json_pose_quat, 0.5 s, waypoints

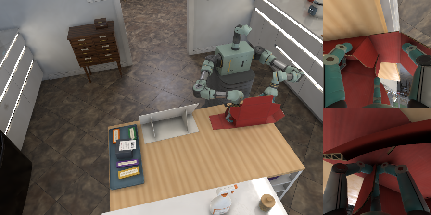R 563 -210 3, 21 -1 -98, 7 100 0, 3, tips 0 -18 129, 4 -3 132, -5 -3 133. L 523 52 68, 34 -38 -86, -8 90 -43, 126, tips 0 71 147, 62 -35 146, -61 -35 146. Base. Camera 1558 -893 1370, -69 9 -72, 21 97 -8
{"right": {"position": [0.563, -0.210, 0.003], "rotation": [0.106, 0.036, 0.994, -0.003], "gripper": 0.003, "thumb": [0.000, -0.018, 0.129], "index": [0.004, -0.003, 0.132], "middle": [-0.005, -0.003, 0.133]}, "left": {"position": [0.523, 0.052, 0.068], "rotation": [0.158, -0.076, 0.962, -0.210], "gripper": 0.126, "thumb": [0.000, 0.071, 0.147], "index": [0.062, -0.035, 0.146], "middle": [-0.061, -0.035, 0.146]}, "base": [0.000, 0.000, 0.000]}

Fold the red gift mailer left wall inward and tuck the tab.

{"right": {"position": [0.562, -0.211, -0.010], "rotation": [0.103, 0.036, 0.994, -0.007], "gripper": 0.019, "thumb": [0.000, -0.005, 0.122], "index": [-0.021, -0.012, 0.108], "middle": [0.021, -0.012, 0.108]}, "left": {"position": [0.533, 0.049, 0.068], "rotation": [0.158, -0.075, 0.961, -0.216], "gripper": 0.125, "index": [0.061, -0.035, 0.147], "middle": [-0.061, -0.036, 0.146]}}
